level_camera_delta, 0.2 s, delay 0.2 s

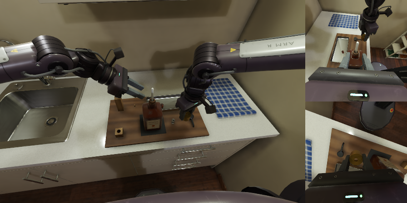R 148 469 317, 0 100 -1, -86 -1 -51, 38. L -46 348 344, 74 66 10, 13 0 -99, 37. Base. Camera 610, 0 76 65, 100 0 0

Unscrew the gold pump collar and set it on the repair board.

R507586498500540500490 L500500500500500500498 B500500500
